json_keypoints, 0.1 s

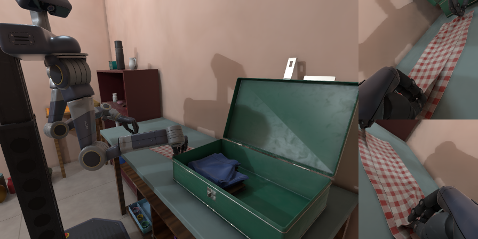R 473 -259 34, 22 26 -94, 60 73 34, 0, tips 16 47 121, 26 53 125, 4 54 125, -13 47 122, -28 50 109. L 408 133 33, 26 -22 -94, -73 60 -34, 0, tips 15 -51 120, 22 -55 125, 4 -52 124, -13 -49 121, -28 -51 109. Base. Camera 5 -975 450, 54 79 -28, 82 -57 -3
{"right": {"points": [446.3, -290.4, 146.5, 466.7, -266.2, 30.3, 478.6, -251.7, 37.1], "thumb": [15.6, 47.1, 121.5], "index": [26.3, 52.9, 125.4], "middle": [4.0, 53.7, 125.1], "ring": [-12.8, 47.3, 121.9], "little": [-27.9, 50.1, 109.5]}, "left": {"points": [376.1, 159.6, 145.7, 400.4, 139.3, 29.5, 414.9, 127.4, 36.4], "thumb": [14.9, -51.0, 120.1], "index": [22.0, -54.8, 125.0], "middle": [3.8, -52.4, 124.4], "ring": [-12.6, -49.1, 121.4], "little": [-27.9, -50.6, 108.9]}, "base": [0.0, 0.0, 0.000]}

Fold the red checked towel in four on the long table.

{"right": {"points": [447.1, -289.5, 142.9, 465.8, -266.8, 26.2, 477.8, -252.2, 32.6], "thumb": [18.4, 67.1, 110.8], "index": [20.2, 37.9, 118.6], "middle": [4.7, 46.0, 121.3], "little": [-27.8, 50.1, 109.5]}, "left": {"points": [374.8, 158.5, 142.2, 397.7, 139.4, 25.5, 412.5, 127.3, 32.2], "thumb": [18.3, -66.7, 111.8], "index": [20.0, -40.0, 118.5], "middle": [4.5, -46.0, 121.2], "ring": [-12.6, -49.0, 121.4], "little": [-27.8, -50.6, 108.9]}, "base": [0.0, -0.1, 0.000]}
